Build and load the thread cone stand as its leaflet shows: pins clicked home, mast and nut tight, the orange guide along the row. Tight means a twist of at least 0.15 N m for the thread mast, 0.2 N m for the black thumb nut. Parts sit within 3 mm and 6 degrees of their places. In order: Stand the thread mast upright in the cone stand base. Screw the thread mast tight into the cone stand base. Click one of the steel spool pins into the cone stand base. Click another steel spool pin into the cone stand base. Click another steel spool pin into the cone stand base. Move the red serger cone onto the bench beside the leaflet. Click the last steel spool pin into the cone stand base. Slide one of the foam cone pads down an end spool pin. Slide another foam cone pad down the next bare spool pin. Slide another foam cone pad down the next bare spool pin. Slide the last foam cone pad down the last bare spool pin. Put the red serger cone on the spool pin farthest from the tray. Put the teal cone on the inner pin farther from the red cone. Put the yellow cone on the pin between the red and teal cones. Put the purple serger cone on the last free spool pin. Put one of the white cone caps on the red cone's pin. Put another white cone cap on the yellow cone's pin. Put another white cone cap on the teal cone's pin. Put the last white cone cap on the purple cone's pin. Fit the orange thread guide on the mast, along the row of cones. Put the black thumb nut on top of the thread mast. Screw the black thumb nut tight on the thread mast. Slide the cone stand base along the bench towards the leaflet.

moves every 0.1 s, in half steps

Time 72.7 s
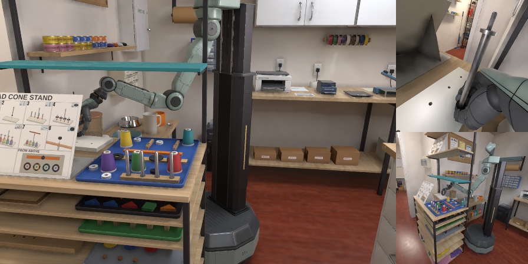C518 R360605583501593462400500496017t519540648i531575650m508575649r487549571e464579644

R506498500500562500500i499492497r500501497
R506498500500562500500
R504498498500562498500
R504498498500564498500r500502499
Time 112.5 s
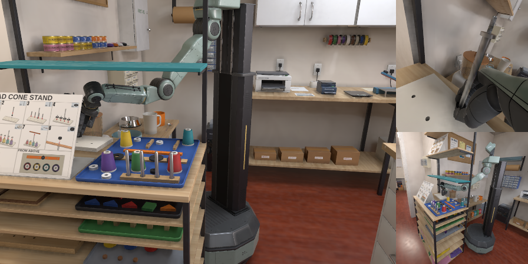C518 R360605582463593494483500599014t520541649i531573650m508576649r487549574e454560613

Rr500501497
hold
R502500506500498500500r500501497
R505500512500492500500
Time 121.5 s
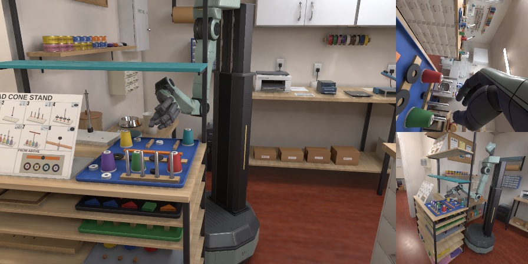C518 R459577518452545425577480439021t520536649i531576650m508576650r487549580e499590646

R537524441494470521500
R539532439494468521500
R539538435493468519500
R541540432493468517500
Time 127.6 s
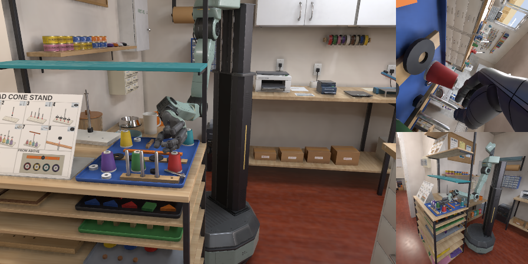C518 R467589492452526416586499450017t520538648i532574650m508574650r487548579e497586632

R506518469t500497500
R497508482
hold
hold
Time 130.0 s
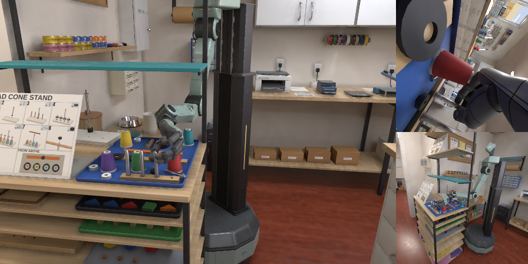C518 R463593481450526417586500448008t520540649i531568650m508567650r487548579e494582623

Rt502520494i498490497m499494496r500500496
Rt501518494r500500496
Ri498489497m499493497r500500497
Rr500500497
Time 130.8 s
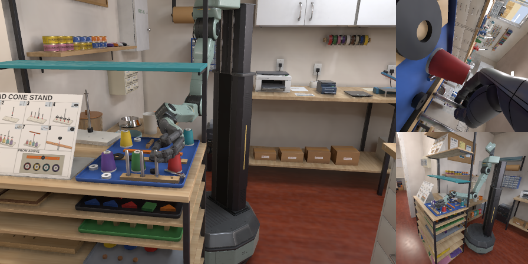C518 R463591481450526417586500448006t519542648i531567651m508567650r487550571e494582623

R481458512498506500500r500501497
R462462525494512500500
R441464541490518499500
R426466550488524497500t502517495r500501499
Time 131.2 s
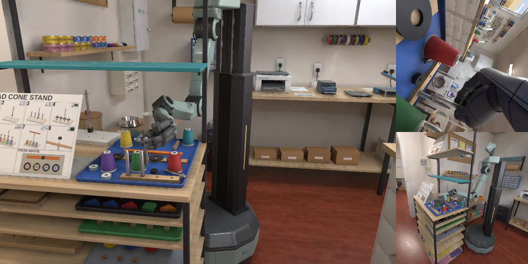C518 R452582488442522422579496439006t519542648i531567650m508567650r487551568e494584626

R422470554488526497500
R420470555488526499500
R420472557490526499500
R422474558490528499500
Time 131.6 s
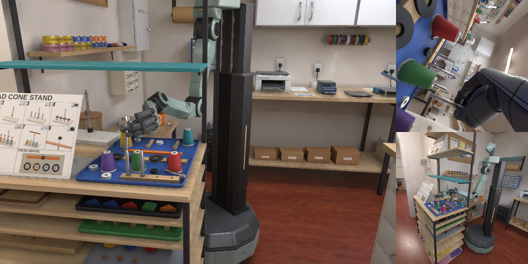C518 R434576501428517433566489426006t519542649i531567650m508567650r486551568e494586634

R425478562490528499500
R425482564492528499500
R425486566494530498500
R425488568496530498500
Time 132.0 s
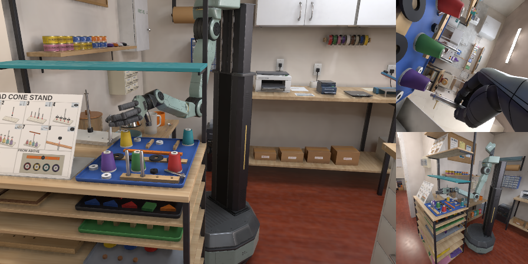C518 R417572516415515449548483414006t519542649i531567650m508567650r486551568e494588640

R425492568496530498500
R425492568496530496500
R425496570498530496500
R425500570500530496500
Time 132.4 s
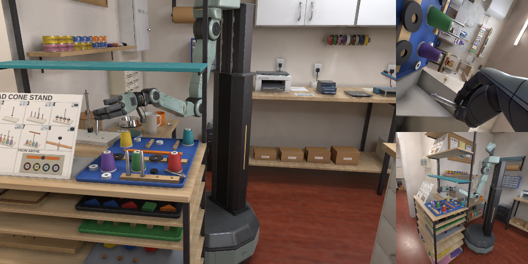C518 R399570533407517468528480406006t519542649i531567650m508567650r486551568e494589644

R423504568500530496500
R423508566500530496500
R423512564502530496500
R423514566504530494500
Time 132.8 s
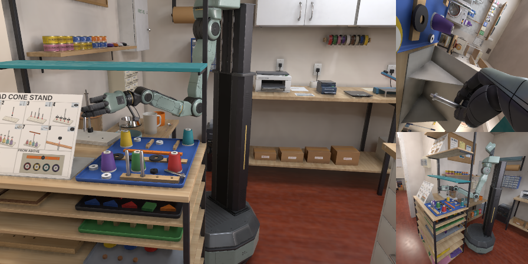C518 R382572549403520490506480402006t519542649i531567650m508567650r486551568e492589645

R423516566504530494500
R421514565504530496500
R421516565506530496500t503517495i498491497m499492496
R423518566507530493500
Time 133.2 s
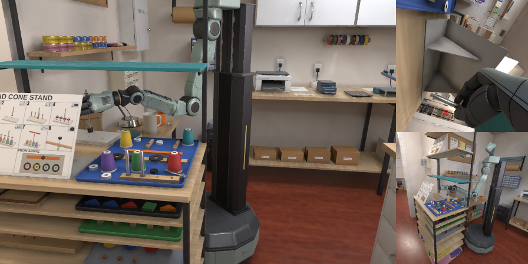C518 R365576565404525512484483403006t519542649i531567651m508567650r486551568e486587643

R423520566509530493500
R425522566512530495500
R425520566514530495500
R425522566514530495500
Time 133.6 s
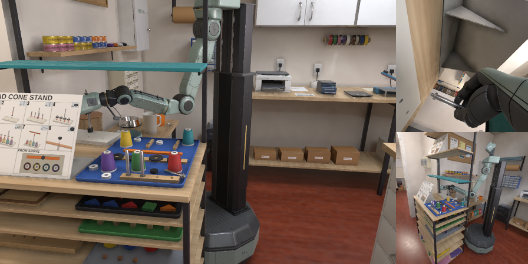C518 R348581581410526535462492408006t519542649i531567651m507567650r486551568e478584640

R431526560514528495500
R440528551512524495500
R462532531508514497500
R485534513504506498500
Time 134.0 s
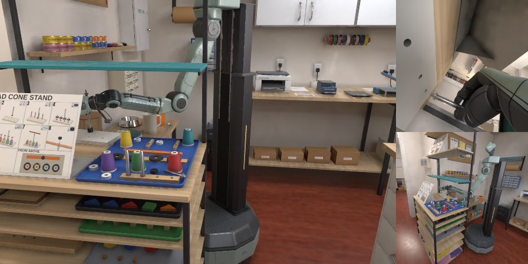C518 R337587591417526550449500414006t519542649i531567651m507567650r486551568e470580637

R498524504
R500508500
hold
hold
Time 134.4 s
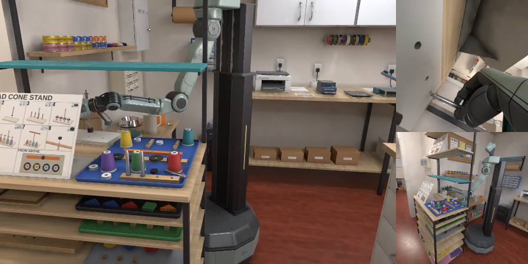C518 R337589591417526550448500414006t519542649i531567651m507567650r486551568e470580637

R498500498496500498500
R498500498494500495500
R498502498496500494500
R498504500
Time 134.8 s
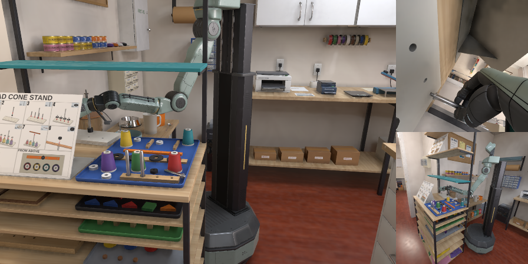C518 R337590591418530549448499415006t519542649i531567651m507567650r486551568e469580637

R500508500498500500500
R500510500
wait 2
R500504500
hold
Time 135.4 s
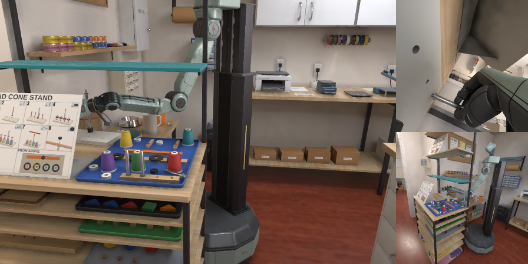C518 R337591591418530549448498415006t519542649i531567651m507567650r486551568e469580637

Rt504521493i498489496m500491495
R500510500t505530488i497484494m500486493
R500516500t505531487i497483493m499486492
R500520502t506532486i496483493m498485492
R500524502t506532487
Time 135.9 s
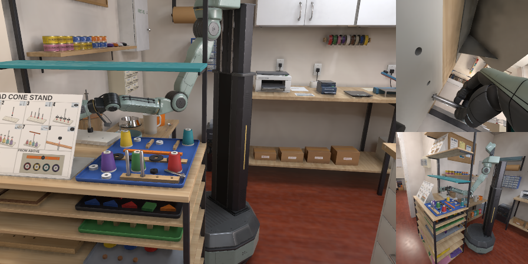C518 R337592591418529549448497414005t518543648i532566651m507567649r486551568e469580637

R500526502
R500528502
hold
R500520502
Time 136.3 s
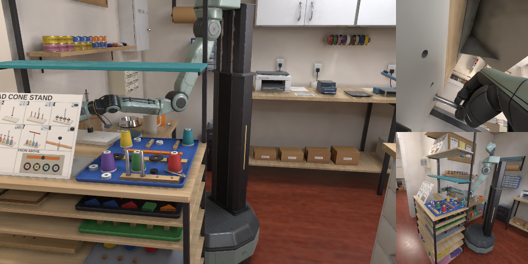C518 R337593591418529549448497414005t517543648i531566650m506567649r486551568e469580637

R500510502
R500500502
R500498502
hold
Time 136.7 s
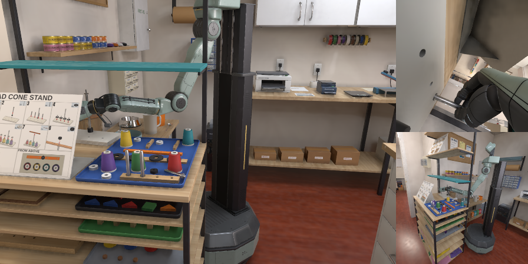C518 R337593591418530549448498414005t518542649i531567651m506567649r486551568e470580637

hold
Rt503517495i498491497m501493497
Rt499500500i500499500m500500501
Rt500499500i500501500m500501500
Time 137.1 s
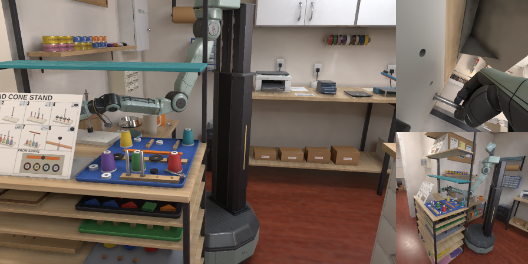C518 R337593591418530549448498415006t518542649i531567651m507567650r486551568e470580637

R500500500
Rt500500499i500501499m499501499
hold
Rt500496500i500505500m499505500r500500501
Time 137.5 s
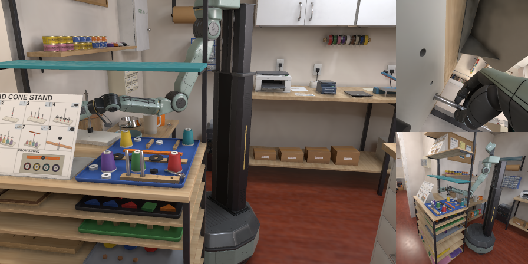C518 R337593591418530549448498415011t518539648i531569650m506569649r486551568e470580637

Rt501492500i499511500m501509500r500498505
Rt501490500i500512500m502511500r500499506
Rt501495500i500507499r500499507
Rr500499506
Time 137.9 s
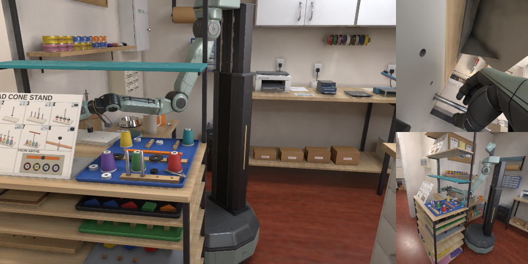C518 R337593591418530549448498415031t519531648i531581650m507580649r487550575e470580637

Rm501501500r500499505
Rr500499503
hold
R504498498
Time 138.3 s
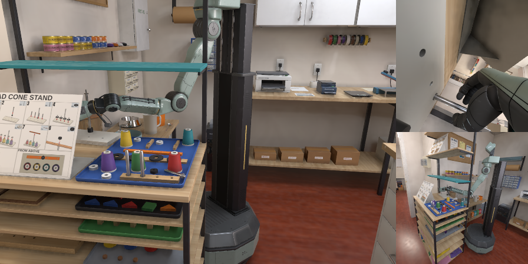C518 R337593591418530549448498415031t519531649i531581649m508581650r487548579e470580637

R506498496
R517494491
R533488481
R546484472500498500500t500503500i500498500m500497500
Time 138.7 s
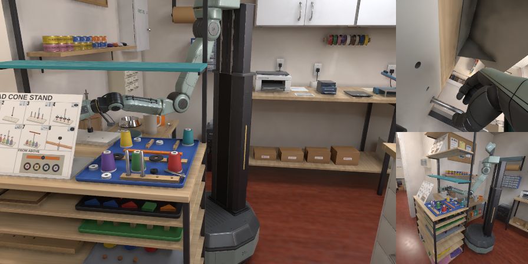C518 R341591588418530549448498414031t519531649i531581649m508581650r487548579e472581637

R555484463500494500500t500505500i500497500m500496500
R563484455500486500500i500497500
R572484446500478500500t501504499i500499500
R577484440500474500500t501511497i499495499m500495498r500500498
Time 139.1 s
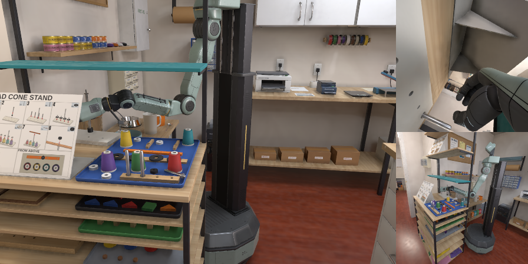C518 R357587576412530537460498408021t520537648i531578649m508577649r487548579e480584638

R581486439500474500500t500499500i500499500m500500501r500500501
R581486439500472500500t500503500i500499500m500498500r500500499
R581486439500472502500t499494502i500501501m500502501r500500501
R584488441500470502500i500501501r500500501
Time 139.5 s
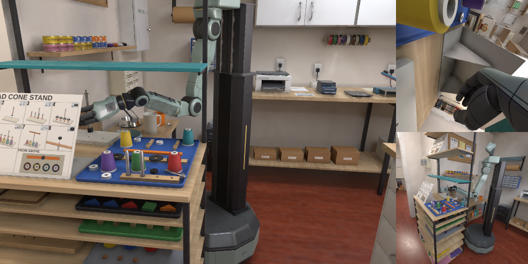C518 R376584561406530518481498402019t519538648i530576650m508575650r487548579e489587641

R584490443500470502500
R582490443500470502500
R582492441500470502500
R582494441500470502500
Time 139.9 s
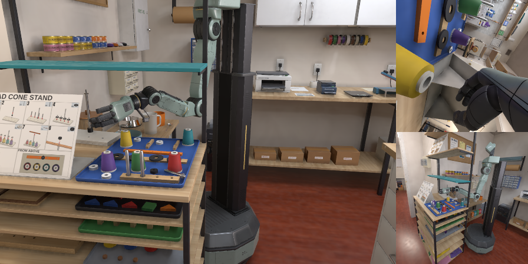C518 R394582548404528496503498400022t519536649i530577650m508576650r487548580e495589645

R581496439500470502500
R581500439500470502500
R579504437500470502500
R577506436500470502500
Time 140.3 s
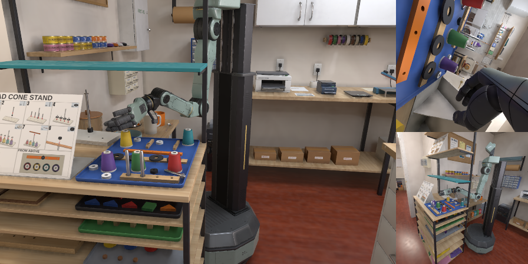C518 R413582533407526475526499403022t519536649i530577650m508576650r487548580e499590646

R577508436500470502500
R575510434500470502500
R573512432500472500500
R571514430500474500500
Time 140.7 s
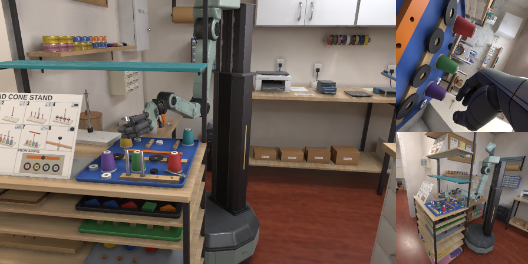C518 R430584517414525456545500411022t519536649i530577650m508576650r487548580e500590644

R570516426500474500500
R568518426500476500500
R568518424500478500500
R566520426502478498500
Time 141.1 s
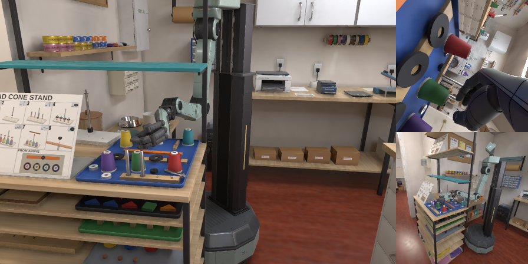C518 R445588500422525442560500420022t519536649i530577650m508576650r487548580e499588637

R562520429502478498500
R551516440500482498500
R537512457500488500500
R522506474500492500500
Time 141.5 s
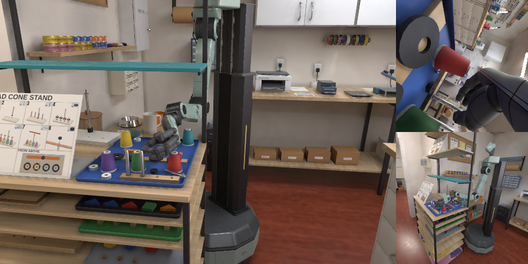C518 R456591488429526434568501427022t519536649i530577650m508576650r487548580e499586629

hold
hold
hold
R493504493
